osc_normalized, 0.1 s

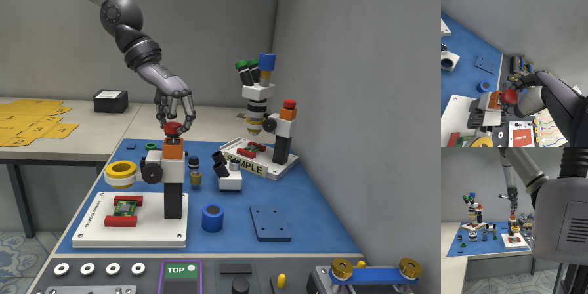R 217 -571 221, -1 0 -100, -21 -98 0, 27, tips 12 19 104, 19 59 105, 5 59 104, -8 36 47. Base. Camera -253 -767 413, 89 19 -42, 24 -97 7

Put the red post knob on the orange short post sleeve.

[-0.007, 0.005, 0.000, 0.000, 0.000, 0.000, 0.70, 0.000, 0.000, 0.000, 0.000, 0.000, 0.000, 0.000, 0.000, 0.000, 0.000, 0.000, 0.000, 0.000, 0.000, 0.000]
